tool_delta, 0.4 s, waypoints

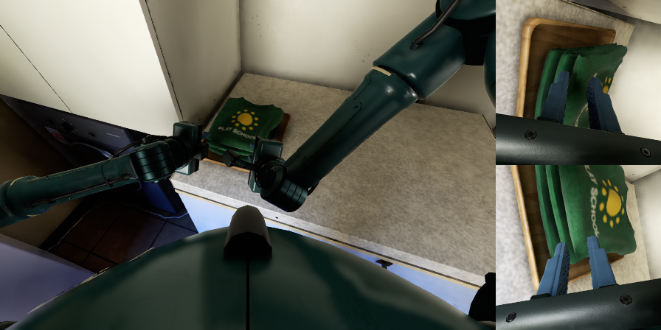R 15 396 351, -20 51 83, 17 -82 55, 22. L -115 398 395, 23 56 80, 16 -83 53, 22. Base. Head 0 52. Camera 1366, 0 79 62, 100 0 0

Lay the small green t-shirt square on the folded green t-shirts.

R486516442508491512500 L512519452513491507500
